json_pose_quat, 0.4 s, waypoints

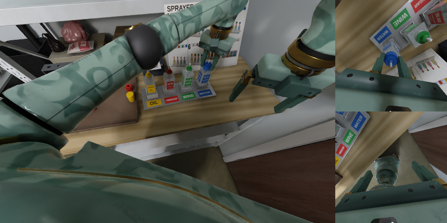R 398 -156 201, -1 0 -100, 0 -100 0, 110. L 612 -17 131, -1 0 -100, 34 94 0, 35. Base. Head 18 60. Camera 154 20 457, 48 15 -87, 31 -95 0
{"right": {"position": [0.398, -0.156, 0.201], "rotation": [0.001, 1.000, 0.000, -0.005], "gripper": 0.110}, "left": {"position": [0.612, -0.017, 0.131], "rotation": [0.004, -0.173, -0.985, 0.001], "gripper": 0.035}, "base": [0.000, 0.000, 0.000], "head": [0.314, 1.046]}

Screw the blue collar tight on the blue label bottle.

{"left": {"position": [0.612, -0.018, 0.131], "rotation": [0.002, -0.294, -0.956, 0.005], "gripper": 0.026}}
